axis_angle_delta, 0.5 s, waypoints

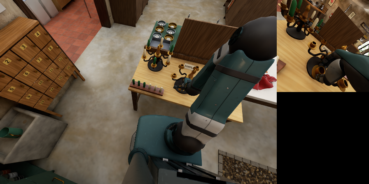R 442 -80 158, 4 0 -100, 97 -26 4, 21, tips 15 28 124, 24 64 125, 6 63 125. Base. Camera 1 184 886, 43 8 -90, 17 -98 0

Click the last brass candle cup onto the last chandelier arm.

position: 0.0 0.0 -0.7; rotation: 0.66 -0.35 0.66 0.2; gripper: 0.6; thumb: 0.2 1.7 -0.5; index: -0.2 -1.0 -0.3; middle: 0.0 -0.8 -0.3
base: 0.0 0.0 0.0
